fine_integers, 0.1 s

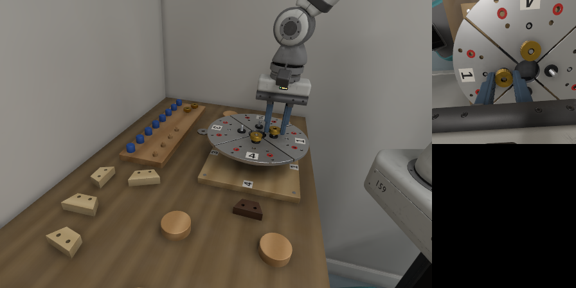R 370 -192 119, 0 0 -100, 95 -30 0, 27. Base. Camera 575 338 388, -10 -86 -51, -99 9 6
36969,-19207,11934,-25310,-18569,-45,2680,0,0,0

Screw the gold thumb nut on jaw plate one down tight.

36998,-19204,11929,-29147,-11637,82,0,22,0,0
